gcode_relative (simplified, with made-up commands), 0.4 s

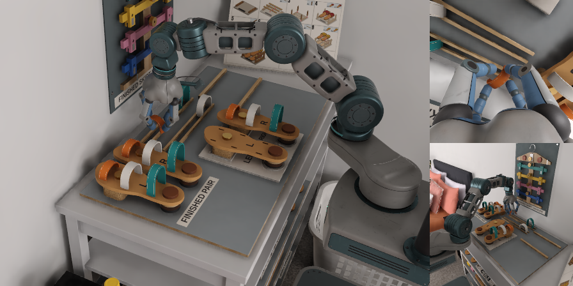R 686 72 76, 11 -6 -99, 25 97 -3, 35, tips 0 -26 157, 23 0 162, 0 27 158, -45 0 158. Base. Camera 37 1078 876, 34 -73 -59, -88 -47 6

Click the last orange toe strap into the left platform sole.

G91 G1 X-50.7 Y-11.5 Z18.2 A-1.3 B0.8 C-24.8 S34.4
